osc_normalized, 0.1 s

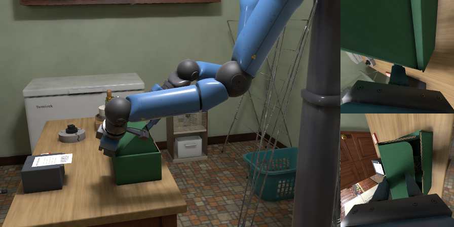R 506 46 1014, 69 12 -71, -70 -13 -70, 43. L 616 122 940, 25 -61 -76, 28 79 -54, 0. Base. Camera 457 1153 1351, -4 -96 -27, -100 4 -2

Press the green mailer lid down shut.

[-0.016, -0.002, -0.035, 0.015, -0.079, -0.005, 0.10, 0.000, 0.000, 0.000, 0.000, 0.000, 0.000, 1.00, 0.000, 0.000, 0.000]
